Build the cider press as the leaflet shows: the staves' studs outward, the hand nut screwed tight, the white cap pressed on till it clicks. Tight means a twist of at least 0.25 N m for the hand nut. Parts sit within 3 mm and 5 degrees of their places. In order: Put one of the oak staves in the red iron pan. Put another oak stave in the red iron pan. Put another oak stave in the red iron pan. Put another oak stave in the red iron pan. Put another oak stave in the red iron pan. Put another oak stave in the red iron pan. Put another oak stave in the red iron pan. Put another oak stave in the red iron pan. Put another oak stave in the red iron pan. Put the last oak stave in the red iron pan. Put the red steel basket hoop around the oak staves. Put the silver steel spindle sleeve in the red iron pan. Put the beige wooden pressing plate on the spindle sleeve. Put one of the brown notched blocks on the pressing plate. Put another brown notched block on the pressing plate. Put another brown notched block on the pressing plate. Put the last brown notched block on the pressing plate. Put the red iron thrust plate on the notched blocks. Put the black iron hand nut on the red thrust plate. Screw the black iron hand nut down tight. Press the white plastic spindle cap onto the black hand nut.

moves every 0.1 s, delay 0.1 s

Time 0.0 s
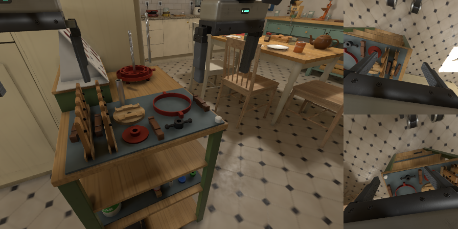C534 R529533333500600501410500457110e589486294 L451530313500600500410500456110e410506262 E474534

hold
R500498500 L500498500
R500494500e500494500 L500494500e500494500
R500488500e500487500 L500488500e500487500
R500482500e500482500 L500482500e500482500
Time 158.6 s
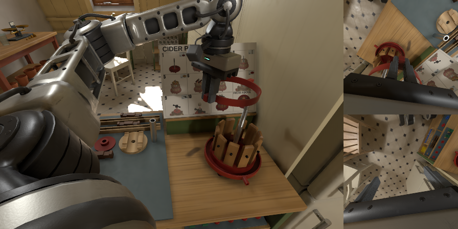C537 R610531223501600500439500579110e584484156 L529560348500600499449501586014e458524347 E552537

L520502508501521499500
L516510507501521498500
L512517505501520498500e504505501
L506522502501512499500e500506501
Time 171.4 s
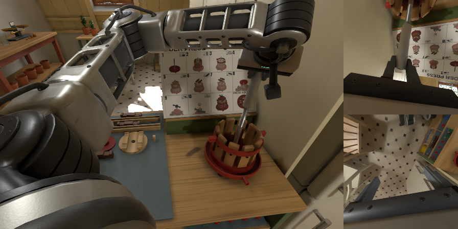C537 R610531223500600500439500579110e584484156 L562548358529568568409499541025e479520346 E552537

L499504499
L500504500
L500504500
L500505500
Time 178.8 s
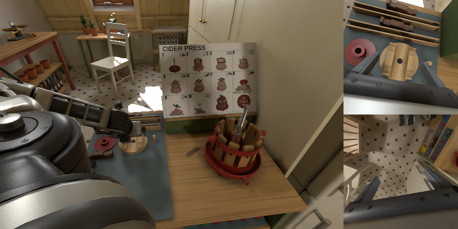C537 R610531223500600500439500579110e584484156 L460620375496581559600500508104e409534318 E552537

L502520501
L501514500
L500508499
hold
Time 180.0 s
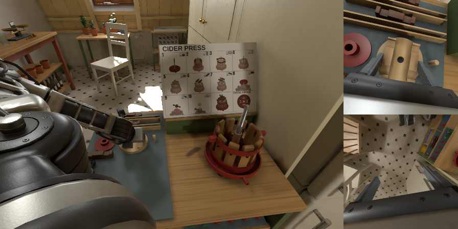C537 R610531223500600500439500579110e584484156 L461627375496581558600500506083e413535323 E552537

L513467498501508500500
L522464497501513500500
L531463496500517500500
L537464494500518500500
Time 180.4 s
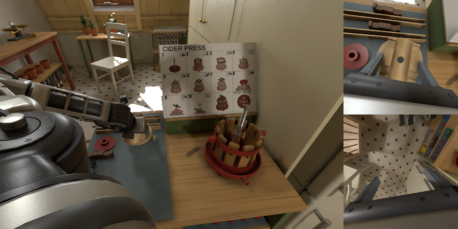C537 R610531223500600500439500579110e584484156 L468612374505581558600500491083e408533317 E552537

L540466493500517500500
L542468493500518500500
L543469493500518500500
L543470493500518500500
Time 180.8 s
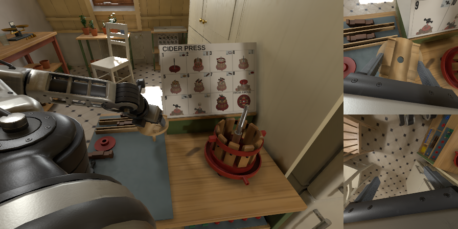C537 R610531223500600500439500579110e584484156 L486597371521581554593500464083e409532318 E552537

L543470493500518499500
L544470492501518499500
L543470492501518500500
L543470492500518500500
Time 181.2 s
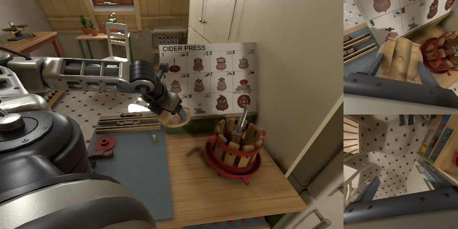C537 R610531223501600500439500579110e584484156 L506584367535581547580500439083e415533325 E552537

L543470492500517500500
L543469492500517499500
L542470491500518499500
L542470491500518500500
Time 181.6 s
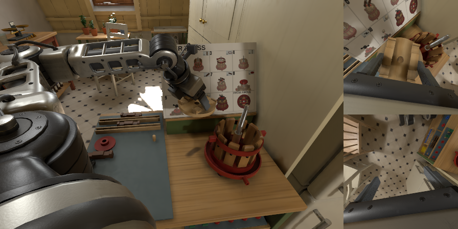C537 R610531223501600500439500579110e584484156 L525570363547581535560500420083e426534335 E552537

Re500499500 L543471491500518500500e535493519
L544472491500517499500e538491517
L544476491501517499500e538490514
L542483491501516500500e538494512
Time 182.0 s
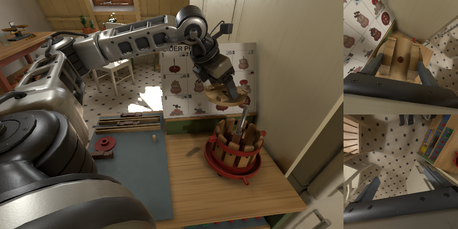C537 R610531223500600500439500579110e584484156 L544558359554581521536500407083e442531343 E552537

L537495492500514500500e531497508
L530509493500512499500e523501505
L517516496500509499500
L506519498500505500500
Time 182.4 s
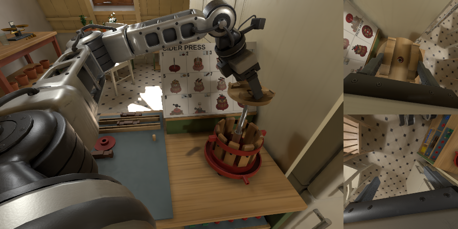C537 R610530223500600500439500579110e583484156 L559558355558581509516500401083e457529347 E552537

L501513500
hold
hold
hold
L500500500
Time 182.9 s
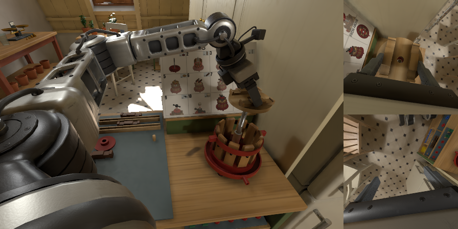C537 R610530223500600500439500579110e584484156 L560562355558581508513500401083e458531348 E552537

L500502499
L499504499
L499504499
L499503500
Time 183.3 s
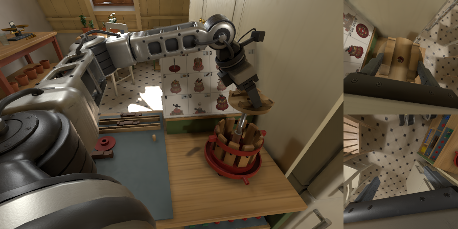C537 R610530223500600500439500579110e584484156 L560563355558581508513500401083e457531348 E552537

L499504500
L500505500
L500504500
L500504500
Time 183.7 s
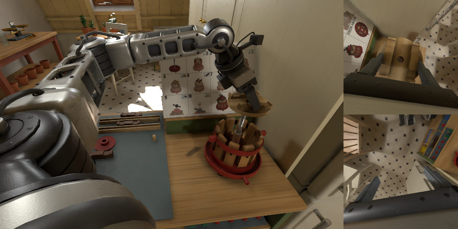C537 R610530223500600500439500579110e584484156 L560565355558581508513500401083e457532347 E552537

L500505500
L500505500
L499504500
L499504500
